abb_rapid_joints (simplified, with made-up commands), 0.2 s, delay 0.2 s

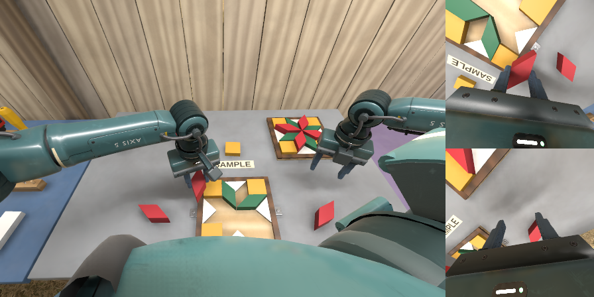R joints 83 106 -103 127 -100 73 -108, 258 -441 94, 0 1 -100, -77 -64 -1, 63. L joints 83 -3 -98 84 -97 82 -96, 387 -103 94, 1 0 -100, 7 100 1, 37. Torso joints 435. Base. Head -26 48. Camera 100 -35 541, 60 -30 -74, -44 -90 0
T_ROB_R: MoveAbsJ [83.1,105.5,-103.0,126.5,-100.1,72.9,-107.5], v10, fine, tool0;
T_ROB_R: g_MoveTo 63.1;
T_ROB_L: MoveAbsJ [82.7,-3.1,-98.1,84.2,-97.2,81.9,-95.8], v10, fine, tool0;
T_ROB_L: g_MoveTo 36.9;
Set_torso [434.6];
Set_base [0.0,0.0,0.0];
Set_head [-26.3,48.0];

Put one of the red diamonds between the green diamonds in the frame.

T_ROB_R: MoveAbsJ [83.0,105.4,-102.9,126.7,-100.4,73.1,-107.2], v10, fine, tool0;
T_ROB_L: MoveAbsJ [81.1,-20.2,-98.9,70.7,-96.9,81.5,-110.9], v400, fine, tool0;
T_ROB_L: g_MoveTo 27.0;
Set_base [-0.1,0.1,0.0];
